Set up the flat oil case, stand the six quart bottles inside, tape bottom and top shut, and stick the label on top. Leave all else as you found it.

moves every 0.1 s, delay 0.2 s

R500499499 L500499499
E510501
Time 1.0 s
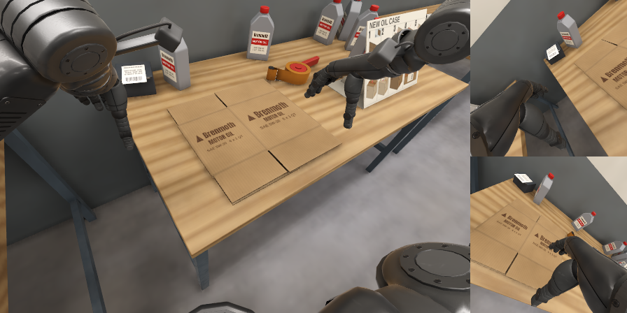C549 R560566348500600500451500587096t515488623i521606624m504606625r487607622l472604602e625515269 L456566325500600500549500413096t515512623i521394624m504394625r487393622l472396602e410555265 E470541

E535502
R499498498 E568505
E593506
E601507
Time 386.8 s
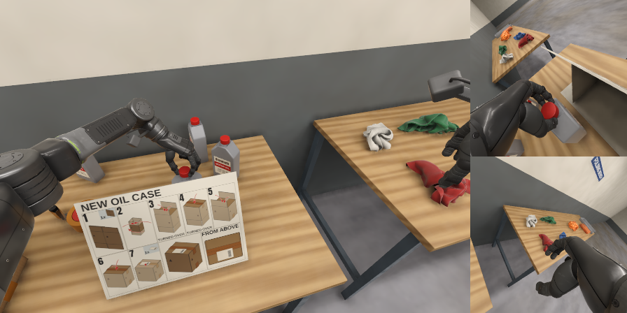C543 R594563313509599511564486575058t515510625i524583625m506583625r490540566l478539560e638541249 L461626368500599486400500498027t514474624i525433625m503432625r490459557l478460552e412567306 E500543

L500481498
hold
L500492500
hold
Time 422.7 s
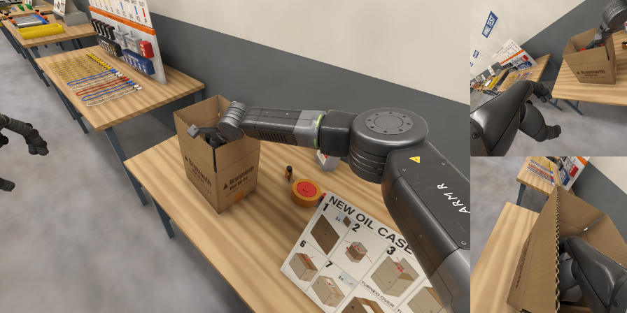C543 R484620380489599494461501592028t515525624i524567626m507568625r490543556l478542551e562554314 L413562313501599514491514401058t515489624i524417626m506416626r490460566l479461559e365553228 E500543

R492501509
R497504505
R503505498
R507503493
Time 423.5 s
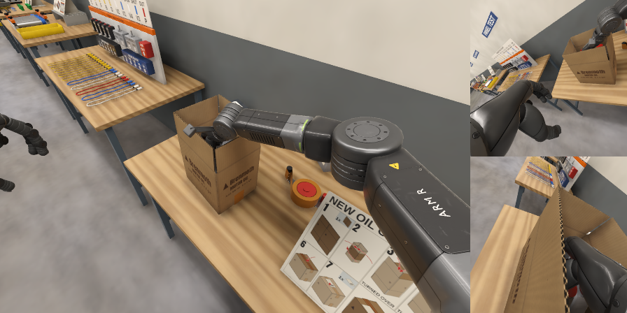C543 R481623384488599496461499592028t515525624i524567626m507568625r490543556l478542551e557557314 L413562312501599514491514401058t515489624i524417626m506416626r490460566l479461559e365553228 E500543

R509498488
R508499490
R505500494
R503500496
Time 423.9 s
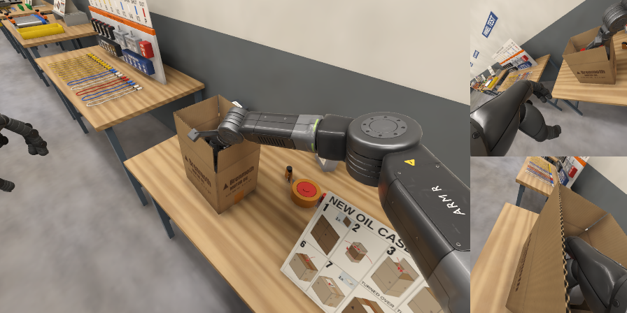C543 R484623379488599496461500592028t515525624i524567626m507568625r490543556l478542551e563555314 L413562312501599514491514401058t515489624i524417626m506416626r490460566l479461559e365554228 E500543

hold
hold
hold
hold
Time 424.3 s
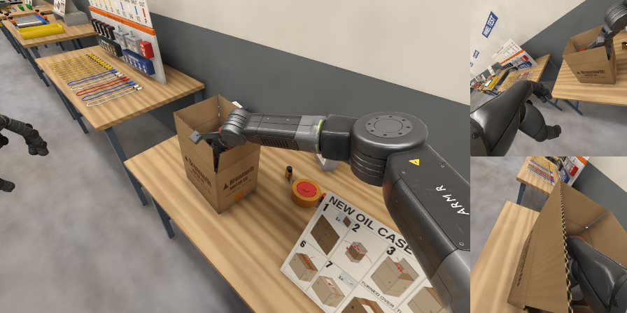C543 R485624378489599495461501592028t515525624i524567626m507568625r490543556l478542551e564555314 L413562312501599514491514401058t515489624i524417626m506416626r490460566l479461559e365554228 E500543

R501496499500500500500
hold
hold
R502496499
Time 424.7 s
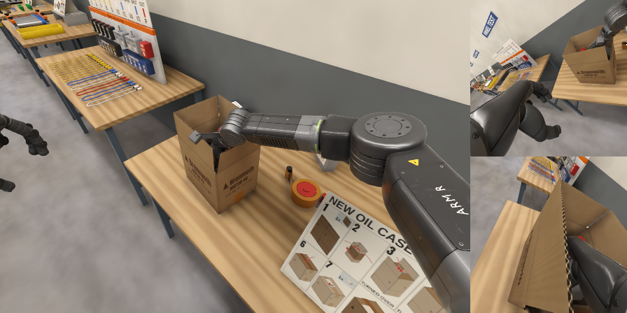C543 R485624378490599494461502592028t515525624i524567626m507567625r490543556l478542551e563555314 L413563313501599514491514401058t515489624i524417626m506416626r490460566l479461559e365554228 E500543

hold
R501496498500500500500
hold
R501496499
hold
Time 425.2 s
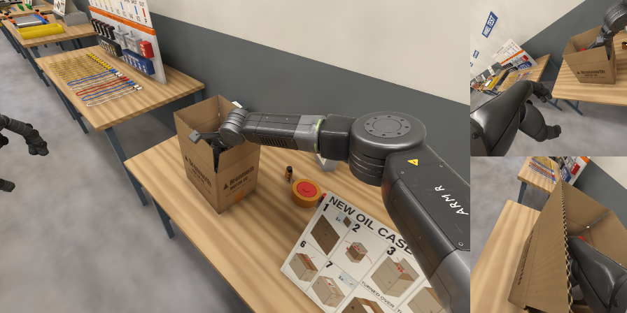C543 R485624378490599493461502592028t515525624i524567626m507567625r490543556l478542551e563555314 L413562312501599514491514401058t515489624i524417626m506416626r490460566l479461559e365553228 E500543

R502498499t504536486i497481494m499482493
Rt501515496i499493498m499493498
Rt500499500i500501500m500501500
Rt500499500
Rt500499500i500502500m501502500
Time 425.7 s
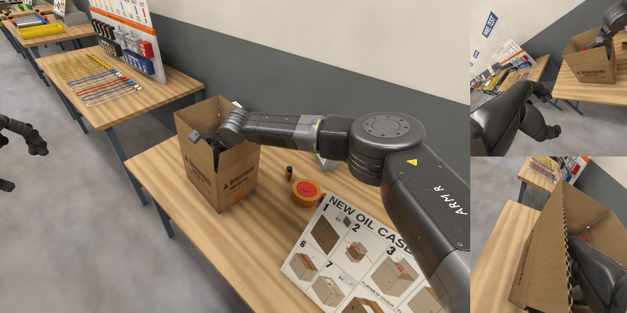C543 R485624378490599493461502592029t515523625i524568626m506568625r490543556l478542551e563555315 L413562313501599514491514401058t515489624i524417626m506416626r490460566l479461559e365554228 E500543

R501499499t500500499i500502500m500502500
Rt500496499i500505500m500505500r500499501l500500501
Rt500492499i500509500m500509500r500498504l500498504
Ri500506500m500507500r500499503l500499503
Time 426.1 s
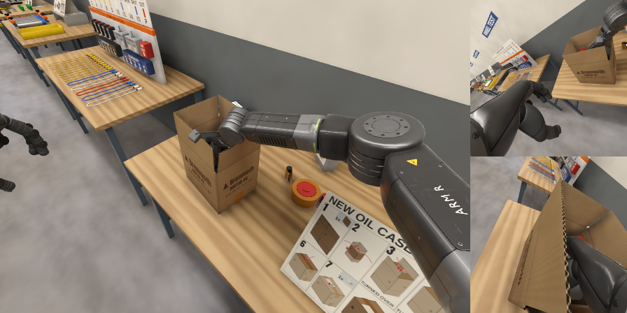C543 R485624378490599493461502592035t515520624i524570626m507570625r490543556l478542551e563555315 L413562313501599514491514401058t515489624i524417626m506416626r490460566l479461559e365553228 E500543

Rt500498501m500503500r500499506l501498505
Rt500501501l500500503
Rt500503501r500500504l500500503
Rt500502500r500500502l500500502
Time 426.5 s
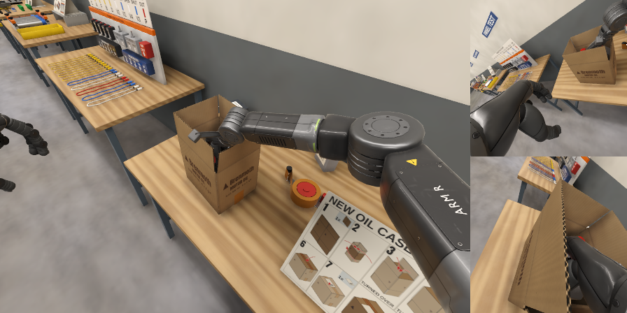C543 R485624378490599493461503592049t515514624i524577626m507578625r490541561l478540556e563555315 L413563313501599514491514401058t515489624i524417626m506416626r490460566l479461559e365553228 E500543

Rr500500502
hold
Rl501500501
R501497499502500501500t500495500i499505500m500505500r500499501
R502493499503500502500t500494500i499506500m500506500
R502482499l500499501
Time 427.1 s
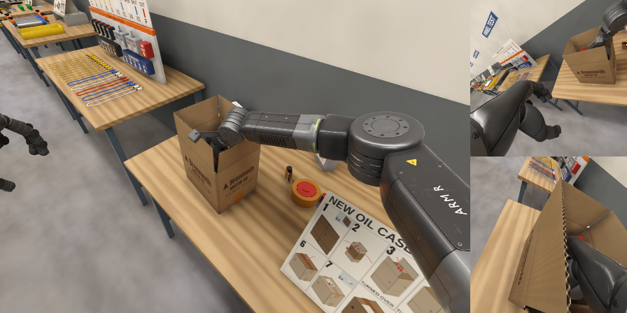C543 R485624378490599493461503592046t515516625i524577626m507578625r490541565l478540559e563555315 L413562313501599514491514401058t515489624i524417626m506416626r490460566l479461559e365553228 E500543

R504467500502501502500
R504452501
R504442502e505468499
R504437502
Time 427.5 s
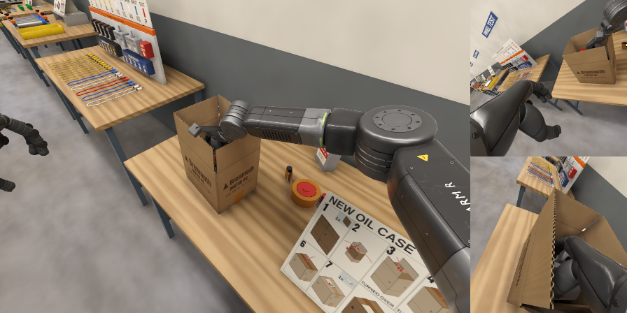C543 R486616378489599495461500592057t515511625i523583626m507583625r490540566l478539560e565552315 L413562313501599514491514401058t515489624i524417626m506416626r490460566l479461559e365553228 E500543

R505435502
R510439502
R521449501500501500500
R535461500e526480492
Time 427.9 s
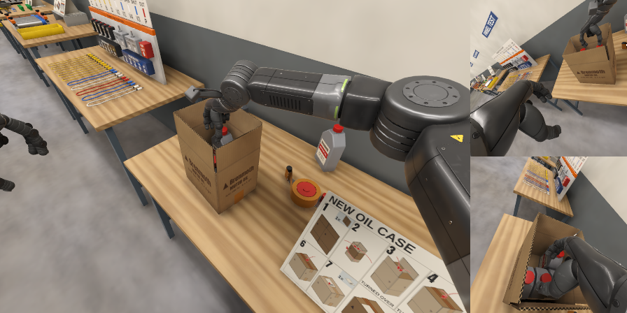C543 R487592380488599496461499592058t515511625i523583626m507583625r490540566l478539560e567540314 L413562313501599514491514401058t515489624i524417626m506416626r490460566l479461559e365553229 E500543

R550475498500502500500e539485489
R560486496500503499500e545491487
R564493495500503499500e549497484
R563496493501503499500e548501482
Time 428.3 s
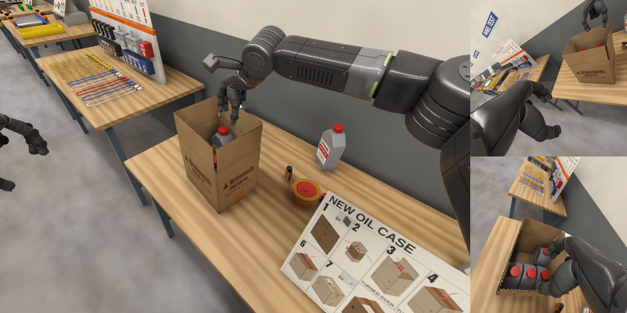C543 R501579380488599496463499593058t515511625i523583626m507583625r490540566l478539560e577533311 L413562313501599514491514401058t515489624i524417626m506416626r490460566l479461559e365553229 E500543

R563499492501503499500e547502479
R562501490500503499500e545502476
R563501489500503499500
R563501487500503499500
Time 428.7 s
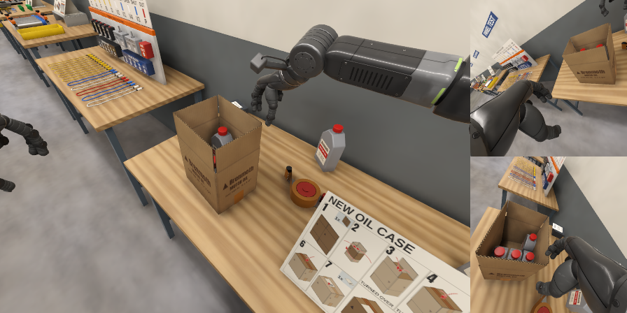C543 R525578377490599498467498594058t515511625i523583626m507583625r490540566l478539560e595533304 L413562313501599514491514401058t515489624i524417626m506416626r490460566l479461559e365554228 E500543

R564501486500503499500
R563501484500503499500e538506467
R563501483500503500500e536507465
R561501481500503500500e533505463
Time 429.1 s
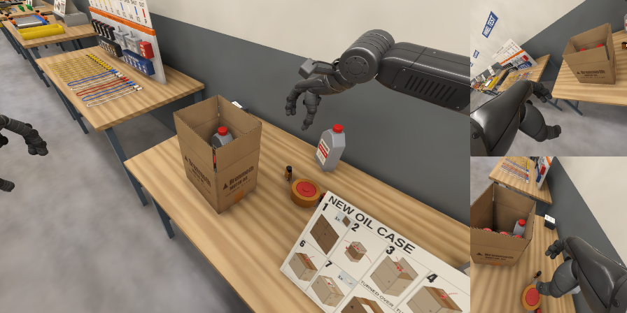C543 R548579373491600499471498596058t515511625i523583626m507583625r490540566l478539560e612535293 L413562313501599514491514401058t515489624i524417626m506416626r490460566l479461559e365554228 E500543

R561501480500503499500
R560501478500503499500
R560501476500503499500
R559502474500503499500
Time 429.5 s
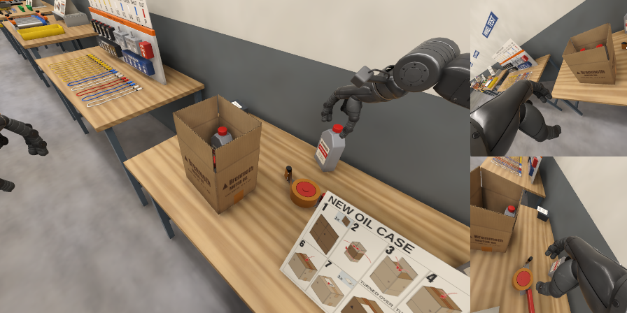C543 R571580366491600500475498597058t515511625i523583626m507583625r490540566l478539560e625537279 L413562313501599514491514401058t515489624i524417626m506416626r490460566l479461559e365554228 E500543

R558502474500503499500
R557501473500503499500
R557501471500503499500
R557502470500503499500
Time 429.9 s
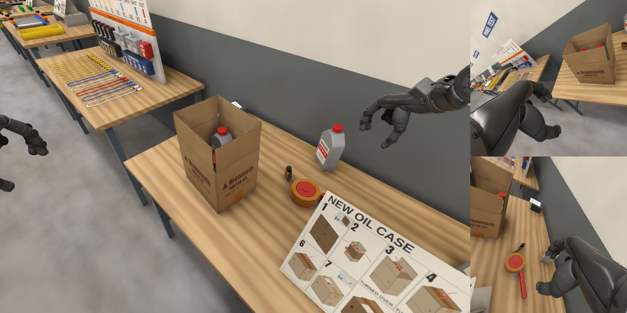C543 R593580356492600501479498598058t515511625i523583626m507583625r490540566l478539560e634542263 L413562313501599514491514401058t515489624i524417626m506416626r490460566l479461559e365554229 E500543

R557502469500503499500
R555502468500503499500
R554501467500503499500
R553501465500503499500
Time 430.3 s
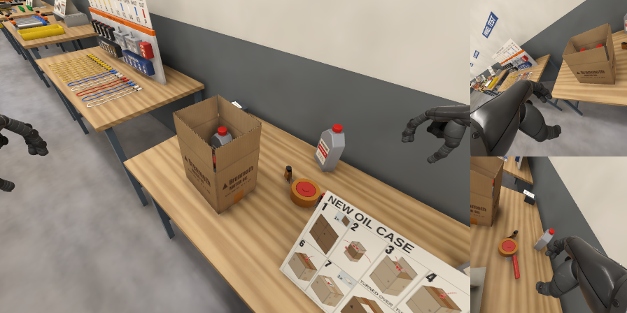C543 R615581345493600501483497598058t515511625i523583626m507583625r490540566l478539560e639547247 L413562313501599514491514401058t515489624i524417626m506416626r490460566l479461559e365554229 E500543

R552502465499503499500
R552502465500503499500e499512469
R551504464500503499500e498512472
R549508465500503499500e497512473
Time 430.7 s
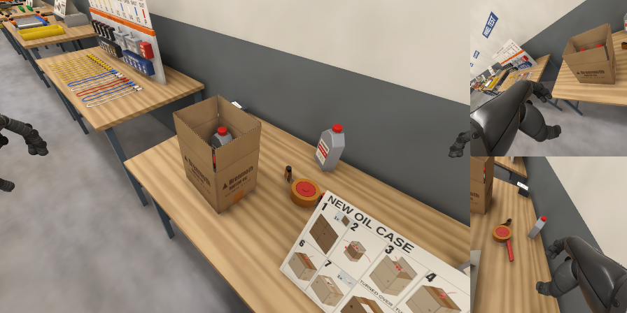C543 R636582331494600502487497599058t515511625i523583626m507583625r490540566l478539560e640551233 L413562313501599514491514401058t515489624i524417626m506416626r490460566l479461559e364554229 E500543

R546515466500503499500e497509476
R544525467499503499500e496509477
R541534469499503499500e495511478
R538539471500503499500
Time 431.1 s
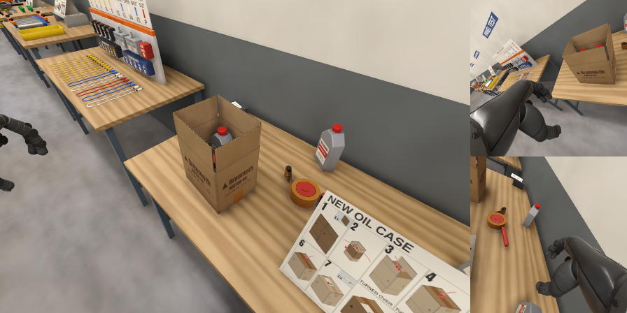C543 R654586318495600503490497599058t515511625i523583626m507583625r490540566l478539560e639555222 L413562313501599514491514401058t515489624i524417626m506416626r490460566l479461559e364554229 E500543

R535543473500503499500
R533547474500503499500
R531549476500503499500
R527548479500503499500
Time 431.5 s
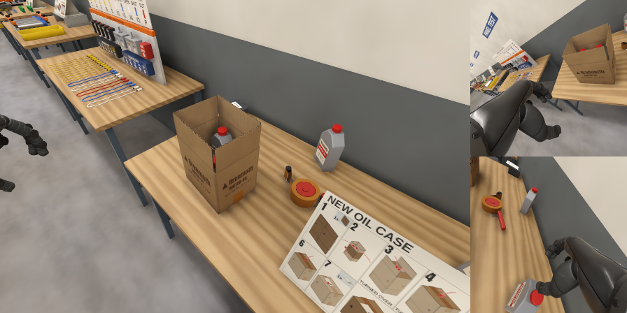C543 R669602306496600502494497600058t515511625i523583626m507583625r490540566l478539560e637559215 L413562313501599514491514401058t515489624i524417626m506416626r490460566l479461559e364554229 E500543

R521544484500503499500
R513535491
R505524496500501499500
R501514500
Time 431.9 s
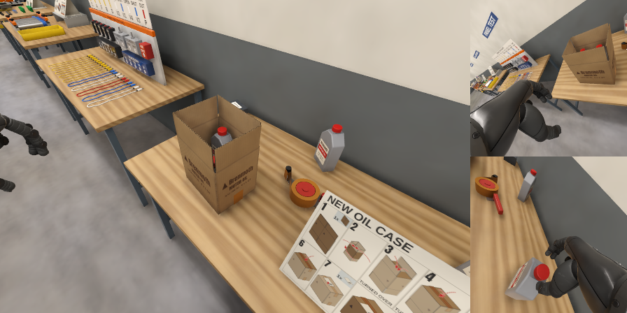C543 R679620298497600503498497600058t515511625i523583626m507583625r490540566l478539560e636561213 L413562313501599514491514401058t515489624i524417626m506416626r490460566l479461559e364554229 E500543

hold
R499501501
hold
hold
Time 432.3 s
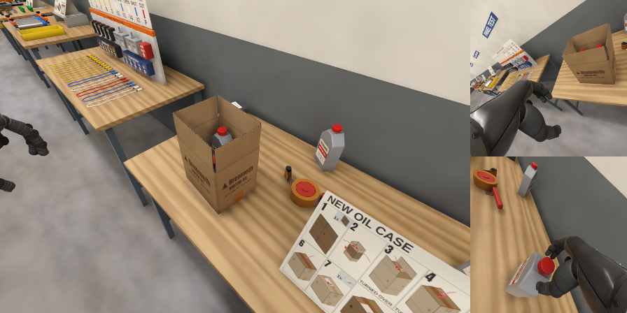C543 R680625298498600503498497600058t515511625i523583626m507583625r490540566l478539560e637562214 L413562313501599514491514401058t515489624i524417626m506416626r490460566l479461559e364554229 E500543

hold
hold
R498499503
R497500504
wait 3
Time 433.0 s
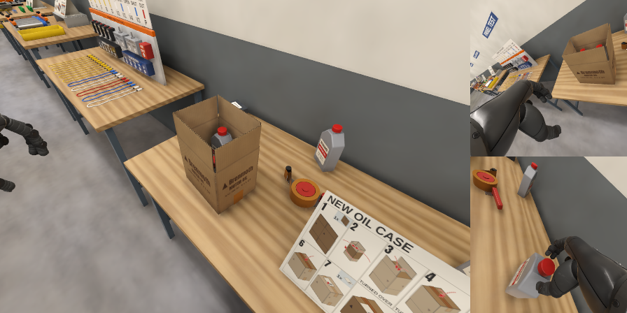C543 R679625298498600503498497600058t515511625i523583626m507583625r490540566l478539560e637562214 L413562313501599514491514401058t515489624i524417626m506416626r490460566l479461559e364554229 E500543

R499501502499500499500t500504500i500497500m499497500
R499503503498500498500t500510500i500492500m499491500
R499504503498500497500t500513500i500489500m500488500
R499502503498500498500t500511500i500488500m500488500e500501501
Rt500511500i500487500m500488500e500504501
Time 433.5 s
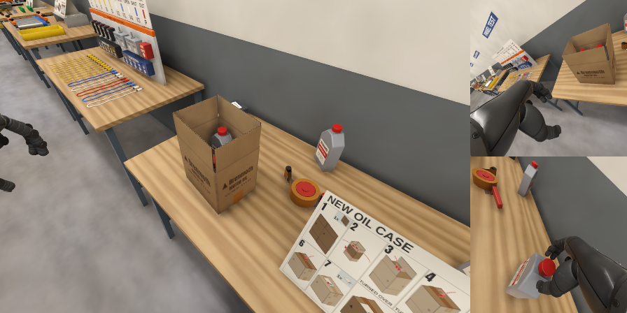C543 R679626299499600502499498600050t515515625i523580626m506580625r490540566l478539560e637561215 L413562313501599514491514401058t515489624i524417626m506416626r490460566l479461559e364554229 E500543

Rt500500499i500496500m500497500
Rt501517495i499494498m500494497r500500498l501500498
R499500500t503534487i498487495m499487493r500500497l501500497
Rt505544480i498480492m499481491r500500497
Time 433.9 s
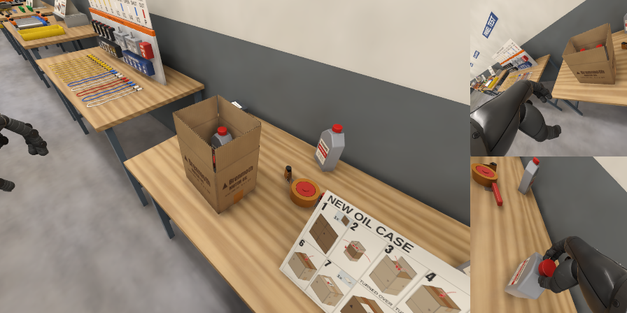C543 R679626299500600500498500600032t515522625i524568626m506569626r490540566l478539560e637562215 L413562313501599514491514401058t515489624i524417626m506416626r490460566l479461559e364554229 E500543

Rt505542481r500500497l501500497
Rt505543480i497478492m500478491r500500497
Rr500500497l501501498
Rr500500497l500500498
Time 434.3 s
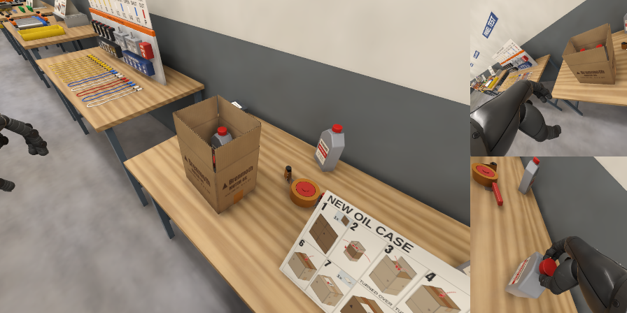C543 R679627299500600500498500600028t515525624i524568625m506569625r490540563l479539557e637562215 L413562313501599514491514401058t515489624i524417626m506416626r490460566l479461559e364554229 E500543

hold
Rm499478490r500501497l500500498
hold
hold
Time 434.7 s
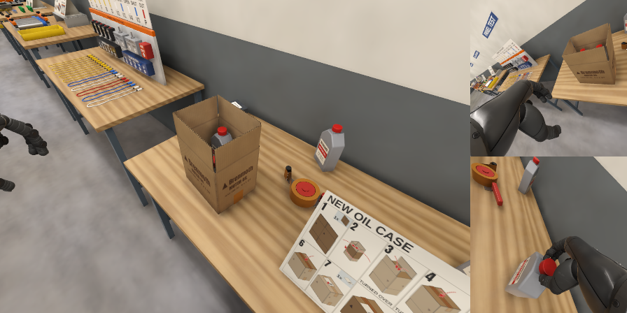C543 R679627299500600500499500600028t515525624i524568625m506569625r490540559l479539554e637562215 L413562313501599514491514401058t515489624i524417626m506416626r490460566l479461559e364554229 E500543

Rr499501499l500501499
hold
R499497502
R499493502r500502499l500501499
R499488501
R499482501
R499479501
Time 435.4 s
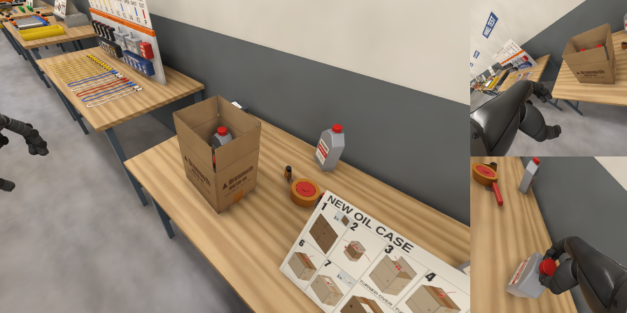C543 R679627299500600500498500600028t515525624i523568625m506569625r490542557l478541552e637562215 L413562313501599514491514401058t515489624i524417626m506416626r490460566l479461559e364554229 E500543

R498481501
hold
R499493501
hold
